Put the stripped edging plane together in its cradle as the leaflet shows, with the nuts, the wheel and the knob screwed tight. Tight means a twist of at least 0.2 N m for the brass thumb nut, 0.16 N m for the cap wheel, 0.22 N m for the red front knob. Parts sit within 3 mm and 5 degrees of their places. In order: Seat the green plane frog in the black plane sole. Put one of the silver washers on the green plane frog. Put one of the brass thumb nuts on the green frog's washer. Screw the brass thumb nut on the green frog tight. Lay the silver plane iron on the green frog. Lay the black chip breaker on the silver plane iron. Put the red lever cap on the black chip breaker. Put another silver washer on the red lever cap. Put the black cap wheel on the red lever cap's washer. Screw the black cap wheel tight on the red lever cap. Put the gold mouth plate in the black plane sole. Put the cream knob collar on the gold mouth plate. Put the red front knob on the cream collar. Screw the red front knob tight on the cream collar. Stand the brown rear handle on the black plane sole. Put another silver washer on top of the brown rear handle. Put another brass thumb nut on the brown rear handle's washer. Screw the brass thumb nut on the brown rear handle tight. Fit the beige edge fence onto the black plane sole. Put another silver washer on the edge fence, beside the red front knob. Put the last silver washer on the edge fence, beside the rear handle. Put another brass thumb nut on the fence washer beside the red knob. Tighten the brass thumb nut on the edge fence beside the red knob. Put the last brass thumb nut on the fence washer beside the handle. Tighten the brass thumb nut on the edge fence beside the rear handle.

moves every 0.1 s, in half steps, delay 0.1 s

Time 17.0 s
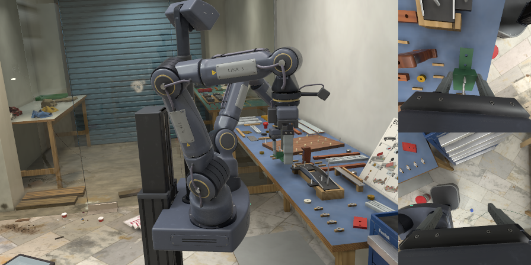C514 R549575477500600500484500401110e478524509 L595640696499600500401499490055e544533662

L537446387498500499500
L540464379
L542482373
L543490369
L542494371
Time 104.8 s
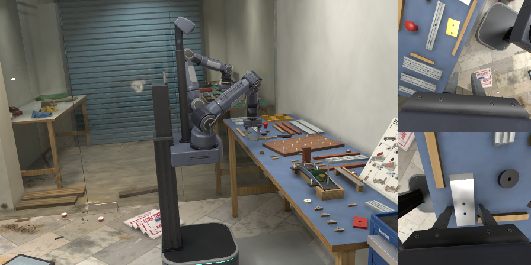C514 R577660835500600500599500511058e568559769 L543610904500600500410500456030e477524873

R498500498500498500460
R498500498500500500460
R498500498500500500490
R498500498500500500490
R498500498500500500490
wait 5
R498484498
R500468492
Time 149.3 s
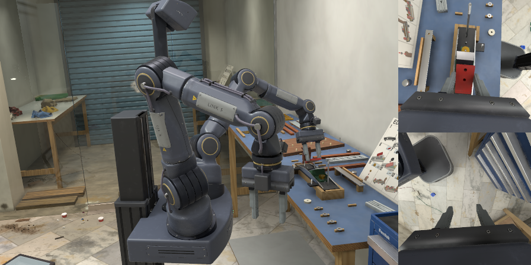C514 R533606455500600499588499452055e470522495 L615635639504591458401500490041e544546653

L500506496
L497506496
L497506496
L499506497
L500508496
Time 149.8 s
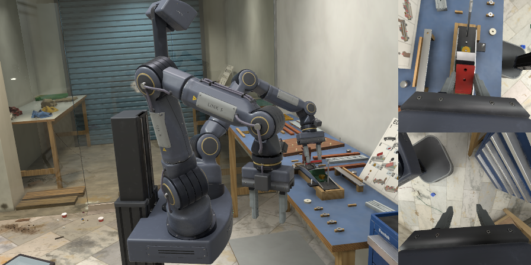C514 R533606455500600499588499452055e470522495 L616637638504591458401500490041e545547653

L498508495
L498508495
L498506495
L498508495
L498508495
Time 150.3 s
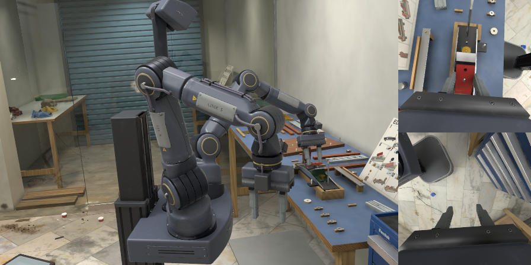C514 R533606455500600499588499452055e470522495 L616639637504591458401500490041e546548653

L498508495e508502493
L498506495
L498506495
L499504497
hold
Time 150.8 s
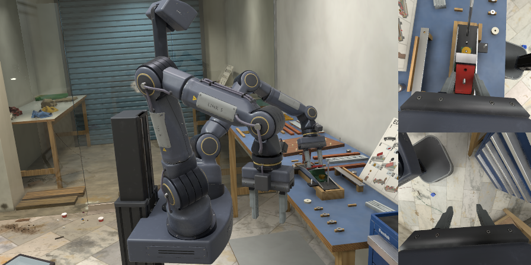C514 R533606455500600499588499452055e470522495 L616642636504591458401500490041e547548652

hold
L498500499500500500514
L498500499500500500508
hold
hold
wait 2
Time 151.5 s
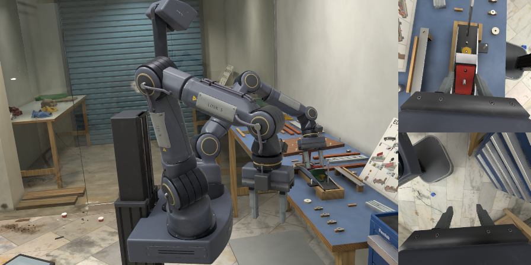C514 R533606455500600499588499452055e470522495 L616642635504591458400500490049e547548652

L496490503
L496478509
L496464509501496503500
L493454501504490506500
L490450479506478510500
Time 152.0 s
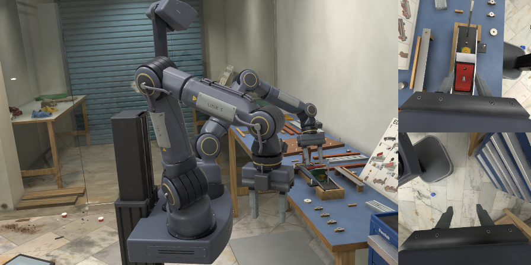C514 R533606455500600499588499452055e470522495 L615636637503591459401498487049e545545651

L485454450508464515500
L479458425513452520500
L478466411513444522500
L478476406513440522500
L477488403516436521500
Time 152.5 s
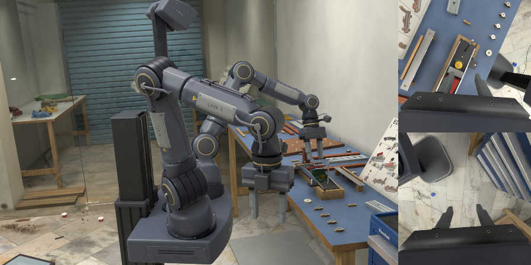C514 R533606455500600499588499452055e470522495 L611626616503596472420485442049e539536639

L475494403517436520500
L473498402516434517500
L475504403517434515500
L476514405516434513500
L477532408515436510500
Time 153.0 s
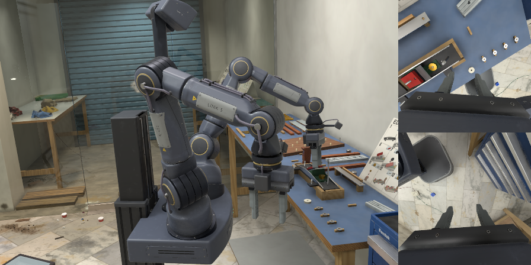C514 R533606455500600499588499452055e470522495 L605627594501599487461488409049e539532624

L477554412513438509500
L479566425513446506500
L483566436512454504500
L485560450510464503500
L488556465506474501500
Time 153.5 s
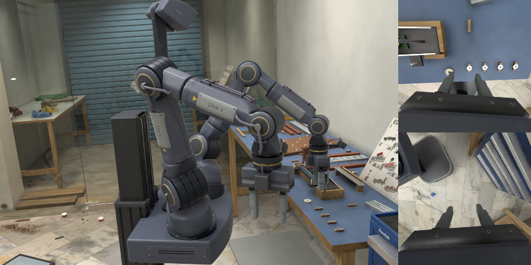C514 R533606455500600499588499452055e470522495 L601643575499600499505499400049e546535604

L494546481503484499500
L496534491
L498520499
hold
hold
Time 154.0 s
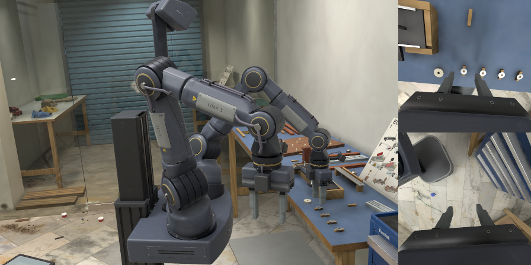C514 R533606455500600499588499452055e470522495 L600651572500600500512500401049e549539599

L497498501
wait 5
L498500504
hold
hold
L499498502
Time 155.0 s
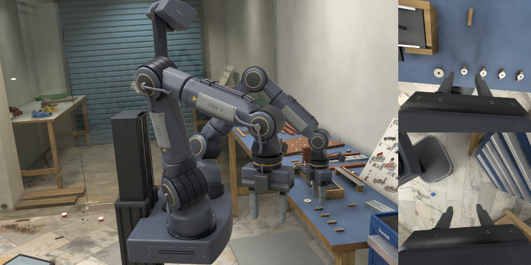C514 R533606455500600499588499452055e470522495 L600651573500600500512500401049e549539599

hold
L499500502500500500485
L499508502
L499518502
L499526502
L499530502
L496526503
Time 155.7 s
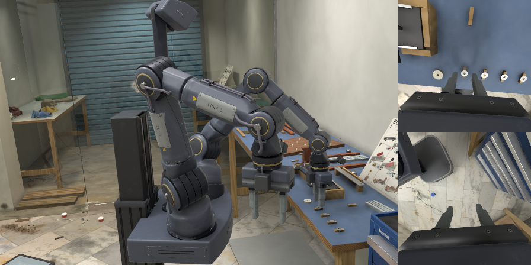C514 R533606455500600499588499452055e470522495 L600655573500600500512500401034e552541598

L499516502
L499508502
hold
hold
L497498501500500500466
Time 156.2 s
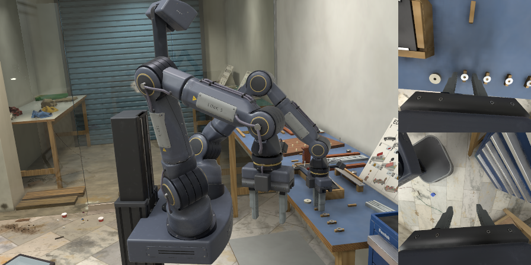C514 R533606455500600499588499452055e470522495 L600658573500600500512500401034e553542597

hold
hold
L499498502
hold
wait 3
L499484502
